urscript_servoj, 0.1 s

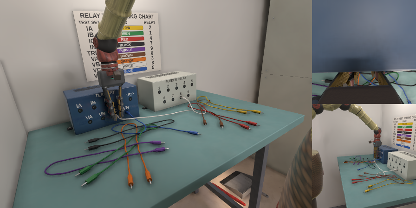R joints -6 47 22 60 0 51 11, 767 78 56, -1 0 -100, -10 -100 0, 22. Torso joints 300. Base. Camera 138 338 309, 76 -56 -32, -61 -79 -7
servoj([-0.1026, 0.8251, 0.3775, 1.0458, 0.0044, 0.8940, 0.1961])
rq_move(213)
set_torso([0.300])
set_base([0.000, 0.000, 0.0000])

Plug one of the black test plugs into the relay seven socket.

servoj([-0.1039, 0.8206, 0.3785, 1.0497, 0.0041, 0.8945, 0.1978])
